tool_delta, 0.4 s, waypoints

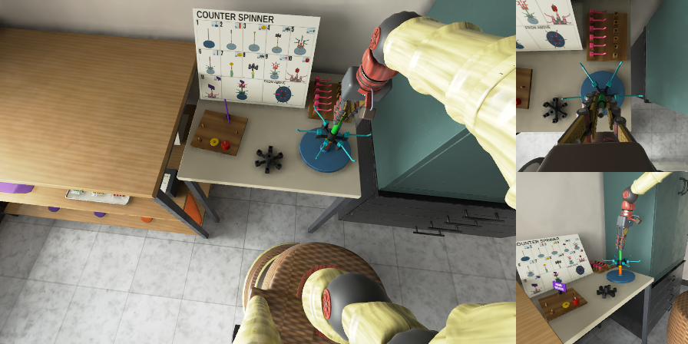R 243 535 427, 1 98 21, 100 0 -9, 15. Base. Camera 734, 0 91 42, 100 0 0

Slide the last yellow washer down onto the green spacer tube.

R500500500500500500512 B500500500
